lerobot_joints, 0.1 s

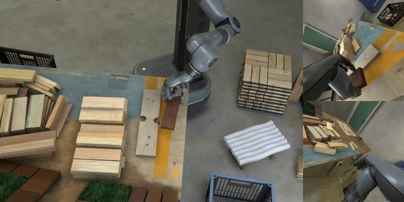R joints 89 39 -57 95 -119 94 -111, 538 53 1015, 0 0 -100, 100 0 0, 96, tips 17 -13 122, 29 106 124, 6 107 125, -18 107 121. L joints -32 34 54 118 71 -73 -55, 303 634 827, 19 31 -93, -93 35 -7, 28, tips 15 -14 123, 26 -73 125, 6 -45 63, -14 -43 57. Torso joints 547. Camera 698 1406 1853, -24 -60 -77, -93 37 0
{"right_j1.pos": 89.1, "right_j2.pos": 39.2, "right_j3.pos": -56.9, "right_j4.pos": 94.9, "right_j5.pos": -118.5, "right_j6.pos": 94.4, "right_j7.pos": -111.3, "right_grip.pos": 100, "right_thumb_x.pos": 16.8, "right_thumb_y.pos": -12.7, "right_thumb_z.pos": 121.9, "right_index_x.pos": 29.1, "right_index_y.pos": 105.9, "right_index_z.pos": 123.5, "right_middle_x.pos": 5.6, "right_middle_y.pos": 107.0, "right_middle_z.pos": 124.6, "right_ring_x.pos": -18.0, "right_ring_y.pos": 106.8, "right_ring_z.pos": 121.1, "left_j1.pos": -32.2, "left_j2.pos": 34.1, "left_j3.pos": 53.7, "left_j4.pos": 117.7, "left_j5.pos": 71.4, "left_j6.pos": -73.4, "left_j7.pos": -54.8, "left_grip.pos": 29, "left_thumb_x.pos": 14.8, "left_thumb_y.pos": -14.0, "left_thumb_z.pos": 123.3, "left_index_x.pos": 25.9, "left_index_y.pos": -72.7, "left_index_z.pos": 124.9, "left_middle_x.pos": 5.6, "left_middle_y.pos": -44.8, "left_middle_z.pos": 63.4, "left_ring_x.pos": -13.6, "left_ring_y.pos": -43.1, "left_ring_z.pos": 56.6, "t1.pos": 546.8}

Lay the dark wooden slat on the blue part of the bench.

{"right_j1.pos": 89.0, "right_j2.pos": 39.3, "right_j3.pos": -56.9, "right_j4.pos": 95.0, "right_j5.pos": -118.5, "right_j6.pos": 94.3, "right_j7.pos": -111.2, "right_grip.pos": 100, "right_thumb_x.pos": 16.8, "right_thumb_y.pos": -12.7, "right_thumb_z.pos": 121.9, "right_index_x.pos": 29.1, "right_index_y.pos": 105.9, "right_index_z.pos": 123.5, "right_middle_x.pos": 5.6, "right_middle_y.pos": 107.0, "right_middle_z.pos": 124.6, "right_ring_x.pos": -18.0, "right_ring_y.pos": 106.8, "right_ring_z.pos": 121.1, "left_j1.pos": -34.0, "left_j2.pos": 32.8, "left_j3.pos": 54.0, "left_j4.pos": 121.6, "left_j5.pos": 76.7, "left_j6.pos": -76.0, "left_j7.pos": -60.0, "left_grip.pos": 14, "left_thumb_x.pos": 21.8, "left_thumb_y.pos": -49.7, "left_thumb_z.pos": 113.5, "left_index_x.pos": 22.8, "left_index_y.pos": -37.9, "left_index_z.pos": 111.5, "left_middle_x.pos": 5.6, "left_middle_y.pos": -44.8, "left_middle_z.pos": 63.3, "left_ring_x.pos": -13.5, "left_ring_y.pos": -43.2, "left_ring_z.pos": 56.6, "t1.pos": 546.8}
